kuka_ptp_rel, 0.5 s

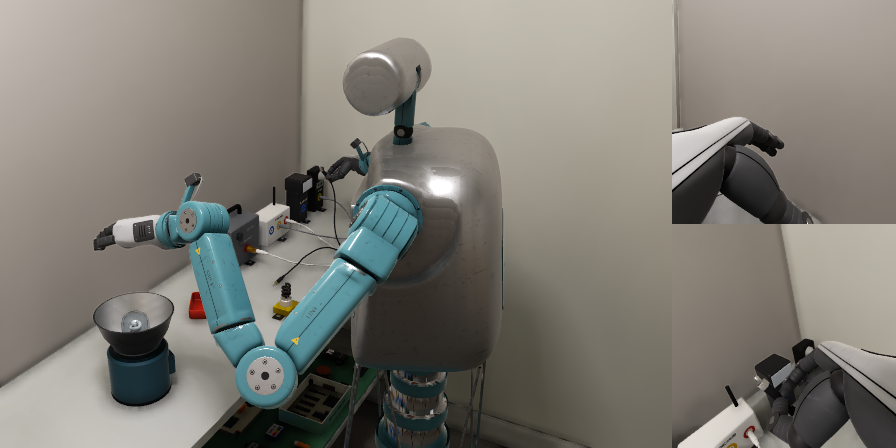R joints -17 17 58 135 39 -66 67, 349 -536 188, 77 21 -60, 25 -97 -1, 0, tips 18 37 107, 19 52 108, 7 46 62. L joints 38 41 -11 129 38 -77 92, 547 212 314, 45 -70 -55, -84 -54 -1, 96, tips 15 12 123, 21 -106 124, 4 -106 125. Torso joints 286. Base. Camera -64 1269 878, 19 -89 -41, -97 -22 4

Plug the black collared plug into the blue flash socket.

R: PTP_REL {A1 6.35, A2 -1.86, A3 -9.86, A4 -5.53, A5 -27.01, A6 -8.83, A7 7.55}
R: GRIP(0.5)
R: SET_thumb({thumb_x 0.0, thumb_y -2.9, thumb_z 2.5})
R: SET_index({index_x -0.5, index_y 3.4, index_z 2.5})
